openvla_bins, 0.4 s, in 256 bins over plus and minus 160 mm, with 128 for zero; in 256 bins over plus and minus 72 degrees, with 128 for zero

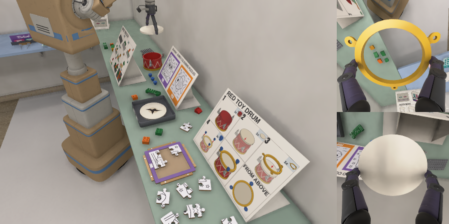R -106 -529 1368, 2 78 63, -43 -56 71, 126, tips 0 -81 142, 0 80 143. L -666 -774 1649, 2 78 63, -100 1 2, 126, tips 0 86 138, 0 -85 139. Base. Camera 765, -2 -78 -63

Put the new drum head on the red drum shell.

127 134 144 128 128 128 255 128 128 128 128 128 128 128 128 128 128 128 128 255 128 128 128 128 128 128 128 128 128
